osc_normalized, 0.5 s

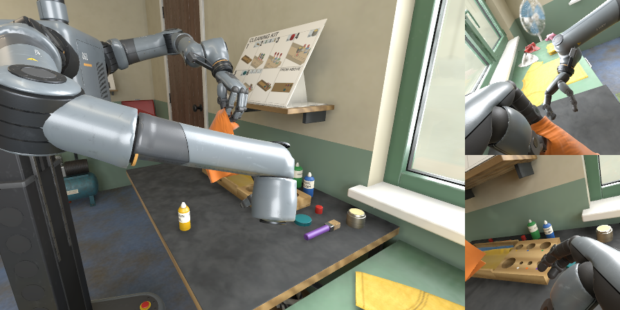R 542 -263 125, -32 75 -58, 92 39 -1, 62, tips 17 7 124, 27 86 125, 6 86 124, -16 86 121. L 492 -110 314, -17 -12 -98, -57 82 0, 0, tips 12 -40 123, 23 -47 124, 6 -52 125, -13 -48 121. Camera 375 -814 417, 18 94 -29, 98 -19 -1

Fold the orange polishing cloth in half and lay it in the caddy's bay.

[0.000, 0.000, 0.000, 0.000, 0.000, 0.000, -0.29, 0.000, 0.000, 0.000, 0.000, 0.000, 0.000, 0.000, 0.000, 0.000, 0.000, 0.000, 0.000, 0.006, -0.007, 0.002, -0.004, 0.001, -0.098, 0.99, 0.000, 0.000, 0.000, 0.000, 0.000, 0.000, 0.000, 0.000, 0.000, 0.000, 0.000, 0.000]
